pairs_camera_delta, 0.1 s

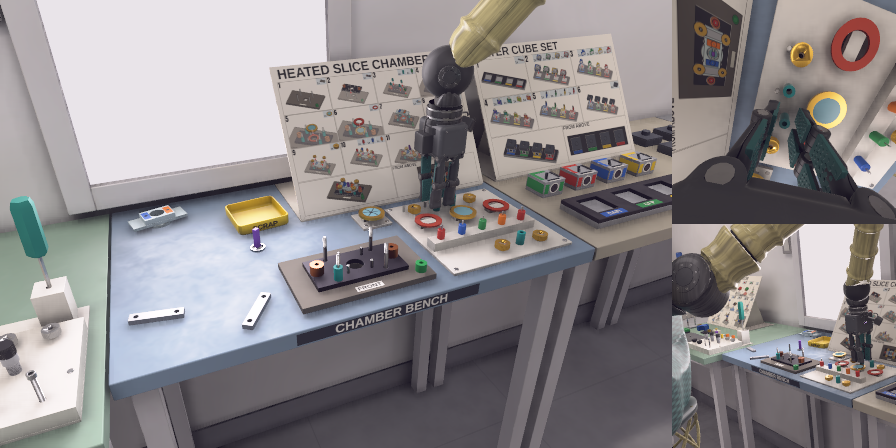R 196 -58 939, 2 87 49, 37 44 -82, 24. Base. Camera 440, -2 -88 -48

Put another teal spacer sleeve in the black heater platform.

position x=+0 y=+0 z=+0 grip=-24 | base forward=+0 left=+0 turn_left=+0.0
